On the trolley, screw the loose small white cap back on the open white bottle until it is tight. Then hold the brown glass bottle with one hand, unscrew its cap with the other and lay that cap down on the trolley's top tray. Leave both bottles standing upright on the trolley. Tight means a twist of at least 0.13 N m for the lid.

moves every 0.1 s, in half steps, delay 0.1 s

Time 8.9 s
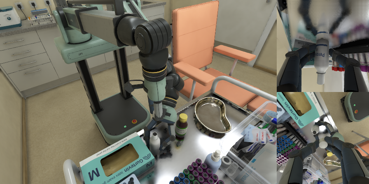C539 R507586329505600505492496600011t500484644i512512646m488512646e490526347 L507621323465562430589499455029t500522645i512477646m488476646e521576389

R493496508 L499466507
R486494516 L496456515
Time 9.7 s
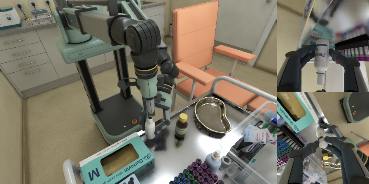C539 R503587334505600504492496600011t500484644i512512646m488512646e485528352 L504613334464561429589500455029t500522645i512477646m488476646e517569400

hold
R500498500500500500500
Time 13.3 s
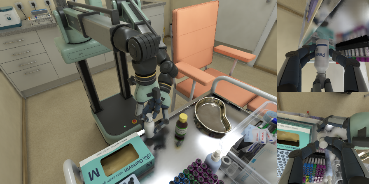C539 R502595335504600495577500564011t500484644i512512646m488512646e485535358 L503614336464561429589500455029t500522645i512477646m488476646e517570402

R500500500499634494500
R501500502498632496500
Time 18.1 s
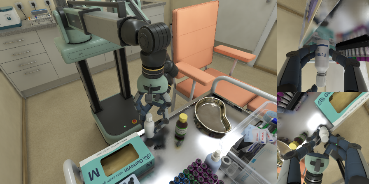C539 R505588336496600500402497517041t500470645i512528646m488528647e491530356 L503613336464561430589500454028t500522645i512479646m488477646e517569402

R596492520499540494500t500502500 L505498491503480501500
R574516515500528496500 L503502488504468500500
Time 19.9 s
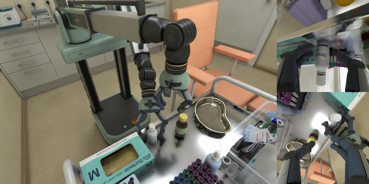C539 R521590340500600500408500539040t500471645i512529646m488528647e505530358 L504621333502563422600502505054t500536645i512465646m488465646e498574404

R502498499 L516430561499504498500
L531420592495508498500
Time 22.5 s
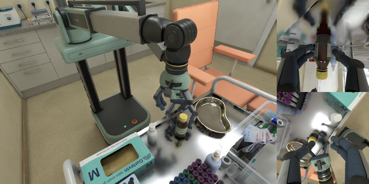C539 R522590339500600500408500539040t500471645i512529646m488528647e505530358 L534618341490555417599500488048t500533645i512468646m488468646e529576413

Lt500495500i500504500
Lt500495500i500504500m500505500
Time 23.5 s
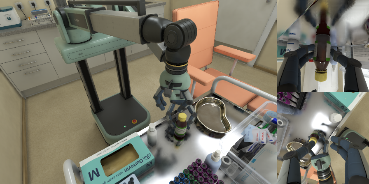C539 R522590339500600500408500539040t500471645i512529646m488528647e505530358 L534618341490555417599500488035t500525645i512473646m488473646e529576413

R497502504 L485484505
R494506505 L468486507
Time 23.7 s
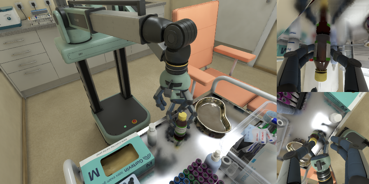C539 R522590339500600500408500539040t500471645i512529646m488528647e505530358 L534617341489554417599500488035t500525645i512473646m488473646e529576413

R491512509 L445492511499500498500
R489516510 L433494513
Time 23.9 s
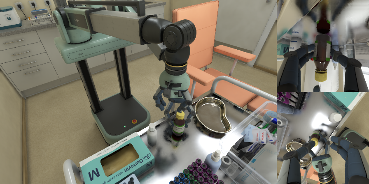C539 R521591340500600500408500539040t500471645i512529646m488528647e505530358 L531616342489554417599500488035t500525645i512473646m488473646e528575414

R492516511497500499500 L433498513
R493512508 L447498510
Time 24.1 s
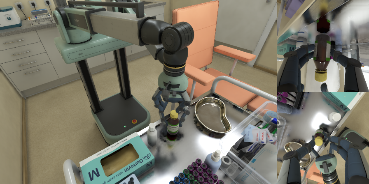C539 R520592341500600500408500539040t500471645i512528646m488528647e504531359 L525616343490554416599500488035t500525645i512473646m488473646e523575415

R496506506 L468498507
hold
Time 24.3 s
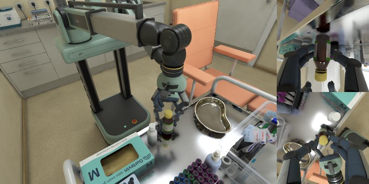C539 R520593341500600499408501539040t500471645i512528646m488528647e503533360 L520616344490554416599500488035t500525645i512473646m488473646e518575416

hold
hold
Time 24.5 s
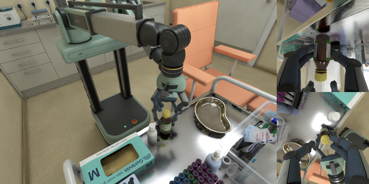C539 R520593342500600499408501539040t500471645i512528646m488528647e503533361 L519616344490554416599500488035t500525645i512473646m488473646e517574417

R497506504
R495516509497500499500 L500498500
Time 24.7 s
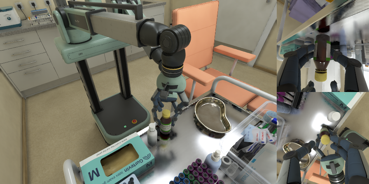C539 R520593342500600499408501539040t500471645i512528646m488528647e503533361 L519616344490554416599500488035t500525645i512473646m488473646e517574417

R494528510495500498500
R494534510t500505500i500496501m500494500
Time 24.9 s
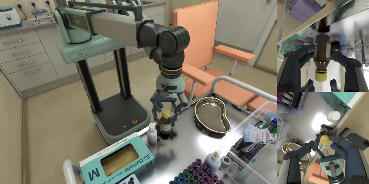C539 R519595342500600499408501539040t500471645i512528646m488528647e502534361 L519616344490554416599500488035t500525645i512473646m488473646e517574417

R496530506
R497522504t500505500i500496500
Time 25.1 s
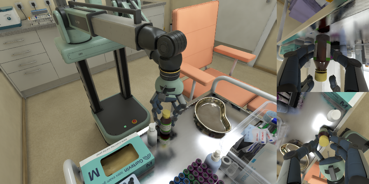C539 R519598343501600497408502539037t500473645i512527647m488526647e501536363 L519616344490554416599500488035t500525645i512473646m488473646e517575417

R501512502t500505500i500494500m500494500
R500504500t500505500i500494500m500494500
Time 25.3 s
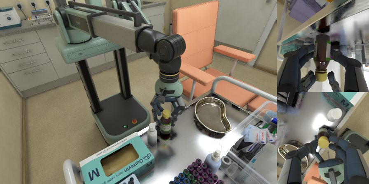C539 R519600343501600497408502539032t500475645i512525647m488523647e501539364 L519616344490554416599500488035t500525645i512473646m488473646e517575417

Rt500505500m500494500
Rt500505500i500495500m500494500
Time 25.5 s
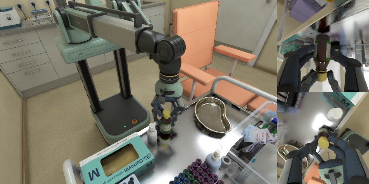C539 R519601343501600497408502539024t500479645i512521647m488519647e501539364 L519616344490554416599500488035t500525645i512473646m488473646e517575417

Rt500499500i500494500m500499500
Rt500505498i500495498m500495498
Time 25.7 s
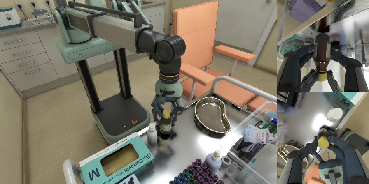C539 R519601343501600497408502539022t500480646i512520647m488518647e501539364 L519616344490554416599500488035t500525645i512473646m488473646e517575417

Rt500516493i500488495m500487494
R500498500500496500500t500522491i500485494m500484494
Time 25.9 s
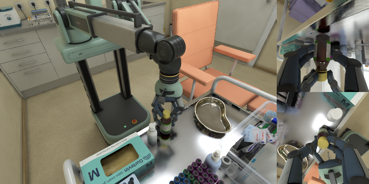C539 R519601343501600497408502539021t500480645i512519647m488517647e501539364 L519616344490554416599500488035t500525645i512473646m488473646e517575417

R500498500498480501500m500485494
R499496503498458501500
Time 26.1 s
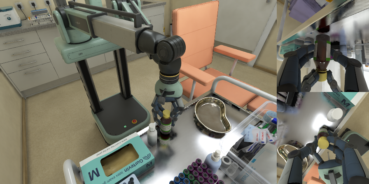C539 R519601343501600497407502538018t500482645i512518646m488516646e501539364 L519616344490554416599500488035t500525645i512473646m488473646e517574417

R499496503499422503500t500519492
R499496503499392503500t500521490i500482493m500483493
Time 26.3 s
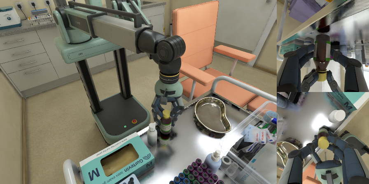C539 R519601343501600496403502525018t500482645i512519647m488516646e501539364 L519616344490554416599500488035t500525644i512473646m488473646e517574417

R501496502497372504500t500524488i500480491m500482492 Lt500474490i500524492
R499496503497366504500t500526486i500477490m500480491
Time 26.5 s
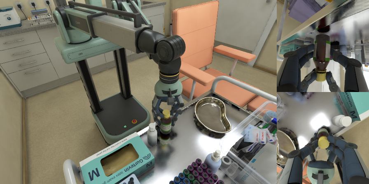C539 R519601343501600497400501492018t500482645i512519647m488516646e501539364 L519616344490554416599500488035t500524644i512473646m488473647e516574417

R499496503498364505500t500526487
R499496503498364505500
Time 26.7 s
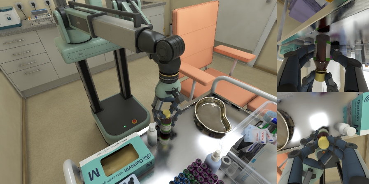C539 R519601344501600496411499454017t500483644i512519646m488516646e501539364 L519616344490554416599500488035t500525644i512473646m488473647e516574417

R499496503498362505500t500523489i500480492m500481493
R499496503500362504500t500518493i500484494m500486495
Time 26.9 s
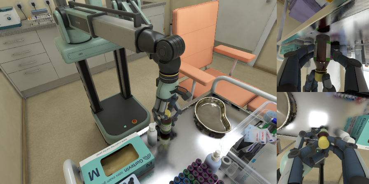C539 R518601344501600496436498423017t500483644i512519646m488516646e501539364 L519616344490554416599500488035t500525645i512473646m488473646e517574417

R498496501500364504500
R498496501500364504500
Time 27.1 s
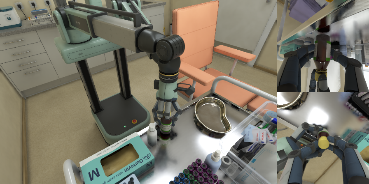C539 R518601344501600496472497404018t500482645i512519646m488516646e501539365 L519616344490554416599500488035t500525645i512473646m488473646e517574417

R498496501497364504500t500521490i500482493m500483493
R498496501497364504500t500524488i500480492m500481492
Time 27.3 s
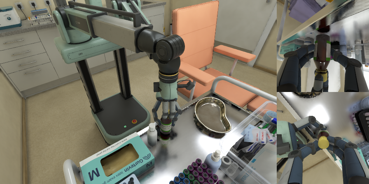C539 R518601344501600497512497401018t500482645i512518646m488516646e501539364 L519616344490554416599500488035t500525645i512473646m488474646e517574417

R498496501498364505500t500525487i500479491
R499496498498364505500m500481492
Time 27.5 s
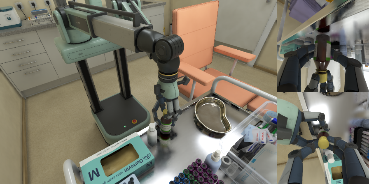C539 R518601344501600496550496413018t500482645i512518646m488516646e500539365 L519616344490554416599500488035t500525645i512473646m488474646e517574417

R499496498500364504500t500526487i500478491m500480492
R499496498500364504500m500479491
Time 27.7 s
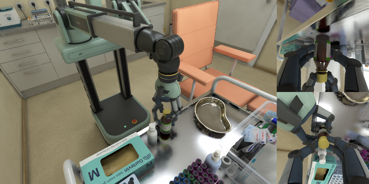C539 R518600344501600496580497440018t500483645i512518646m488516646e500539365 L519616344490554416599500488035t500525645i512473646m488474646e517574417

R500496500498364505500
R500496500498364505500
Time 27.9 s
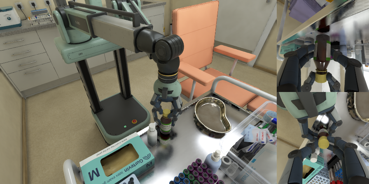C539 R518600343501600497594498466017t500483645i512518646m488516646e500539364 L519616344490554416599500488035t500525645i512473646m488474646e517574417

R500496500498364505500
R500496500498362505500
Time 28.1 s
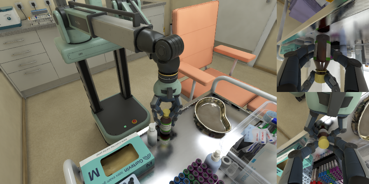C539 R518600343501600496599499515017t500483645i512518646m488516646e500539364 L519616344490554416599500488035t500525645i512473646m488473646e517574417

R500496500498362505500
R502496499498364505500
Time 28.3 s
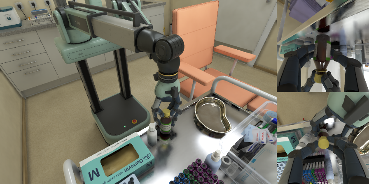C539 R518600343501600496585501553017t500483645i512518646m488516646e500539364 L519616344490554416599500488035t500525645i512473646m488473646e517574417

R502496499498364505500
R502496499498364505500
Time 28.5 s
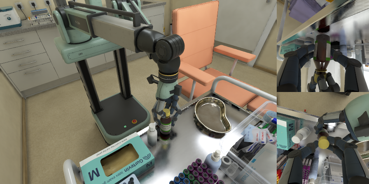C539 R518600343501600496557503582017t500483645i512518646m488516646e501539364 L519616344490554416599500488035t500525645i512473646m488473646e516574417

R500496500498364505500
R501496502500372504500
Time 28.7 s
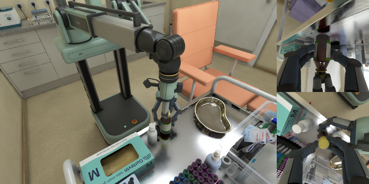C539 R518600343501600496520504598017t500483645i512518646m488516646e501539364 L519616344490554416599500488035t500525645i512473646m488473646e516574417

R501492502499408503500
R500486500
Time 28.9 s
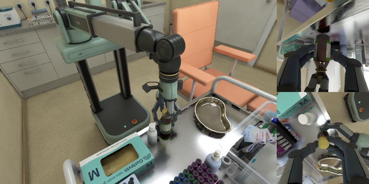C539 R518600343501600496491504600017t500483645i512518646m488516646e501538364 L519616344490554416599499488035t500525645i512473646m488473646e516575417

R498478501
R498474501t500520491i500482493m500484494
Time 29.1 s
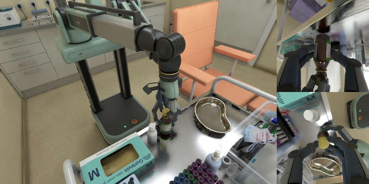C539 R519599343501600496471504596017t500483645i512518646m488516646e501538364 L519616344490554416599500488035t500525645i512473646m488473646e517575417

R499474503t500518492i500484494m500486495
R501478502500500500500
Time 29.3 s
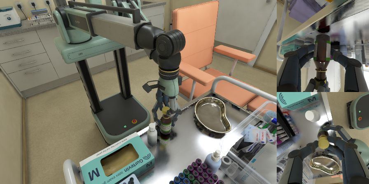C539 R518597343501600496470504595018t500482645i512519646m488516646e501536364 L519616344490554416599500488035t500525645i512473646m488473646e517575417

hold
R500492500
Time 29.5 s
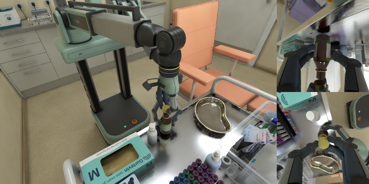C539 R518595343501600496470504595018t500482645i512519647m488516646e501534364 L519616344490554416599500488035t500525645i512473646m488473646e517575417

hold
hold
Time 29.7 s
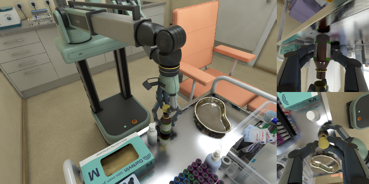C539 R519595343501600496470504595018t500482645i512519647m488516646e501534364 L519616344490554416599500488035t500525645i512473646m488473646e517575417

hold
L521498497503500501500
L545496492
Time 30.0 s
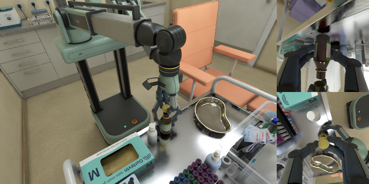C539 R518594343501600496470504595018t500482645i512519647m488516646e501534364 L519616344490554416599500488035t500525645i512473646m488473646e517575417

L573498486505500502500
L582502482506500504500t500480493i500518494m500517495
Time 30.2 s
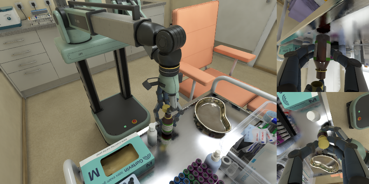C539 R518594343501600496470504595018t500482645i512519647m488516646e501534364 L522616343490555417599500488035t500525645i512473646m488473646e519574416

L566508486505500502500t500493499i500506499m500506499
L539514492t500501500i500499500m500499500
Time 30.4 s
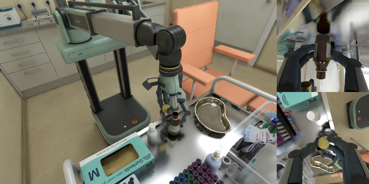C539 R518594343501600496470504595018t500482645i512519647m488516646e501534364 L529616342489556418599501488035t500525645i512473646m488473646e525574413

L514510497t500503500i500497500m500497500
Lt500504499i500495500m500495500
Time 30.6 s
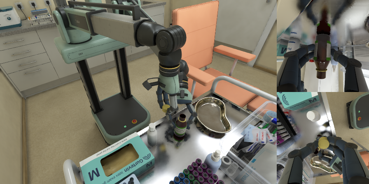C539 R519595343501600496470504595018t500482645i512519647m488516646e501534364 L534618341489557419599502487038t500527645i512473646m488473647e530575412

L501500502t500512500i500488500m500489500
R499500498 L501496506t500508500i500494500m500494500
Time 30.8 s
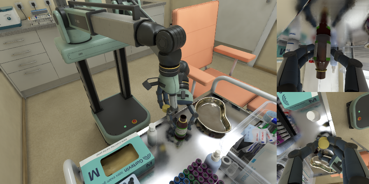C539 R518594343501600496470504595018t500482645i512519647m488516646e501534364 L534618341489557419599502487042t500529645i512470646m488470647e530575411

R495508485500504500500 L503480525t500513501i500489500m500489500
R492524470500512500500 L508460549
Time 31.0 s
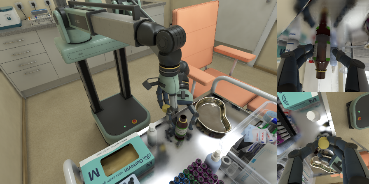C539 R518595343501600496470504595018t500482645i512519647m488516646e501534364 L534618341489557419599501487055t500536645i512464647m488464647e530575412

R492558470502534499500 L518430574
R495594480503554496500 L527408587
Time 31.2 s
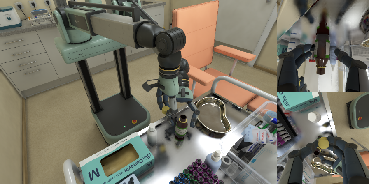C539 R518596341501600496473504596018t500482645i512519647m488516646e500535362 L535616344489557419599501488065t500542646i512460647m488460647e530573415

R497620493503566496500 L538388588
R497624499503564496500 L545384578
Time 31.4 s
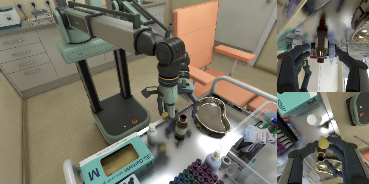C539 R518601339501600497481503598018t500482645i512519647m488516646e500541359 L536611349489557419599501488069t500544646i512458647m488458647e531567422

R500604500501544497500t500519492i500482493m500485494 L541396562
R500580500499524498500t500516494i500486495m500487496 L534418543
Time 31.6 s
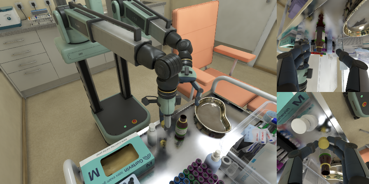C539 R517614338502600498506502600018t500482645i512519647m488516646e500551359 L541599359489557419599501488070t500544646i512457646m488457647e534559429

R500548500t500505498i500495498m500496498 L519450526
R498528501t500499500i500501500m500501500
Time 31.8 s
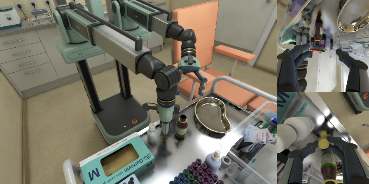C539 R517622338502600498516502599018t500482645i512519646m488516646e500557359 L544591363489557419599501488070t500544646i512457646m488457647e536552433

Rt500497500i500503500m500503500
Rt500496500i500505500m500505500 L500498500
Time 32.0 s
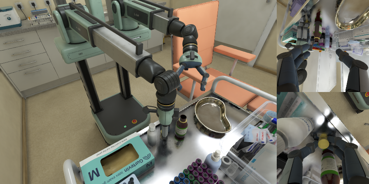C539 R517625338502600497517502599020t500481645i512519646m488517647e500560359 L545588364489557419599501487070t500544646i512457646m488457647e537550434

Rt500491500i500510501m500511500
Rt500491500i500511501m500512500
